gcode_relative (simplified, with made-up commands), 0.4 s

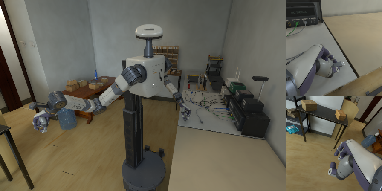R -190 -692 243, 4 -33 -94, -99 -13 0, 11, tips 17 28 106, 17 66 108, 7 43 74, -10 40 66, -21 39 59. L 300 219 41, 15 -60 -79, -97 -25 0, 3, tips 15 -34 124, 16 -59 125, 7 -44 65, -10 -41 58, -21 -41 52. Base. Camera 637 -883 719, -54 75 -39, 81 58 -1

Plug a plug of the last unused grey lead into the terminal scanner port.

T1 G91 G1 X0.0 Y0.0 Z0.0 A0.0 B0.0 C0.0 S11.6
T2 G91 G1 X0.9 Y0.4 Z1.1 A0.0 B0.0 C0.0 S0.0
T2 M100 (middle) 0.1 -1.1 -1.5
T2 M100 (ring) -0.9 -1.0 -1.2
T2 M100 (little) -0.3 -1.0 -0.7
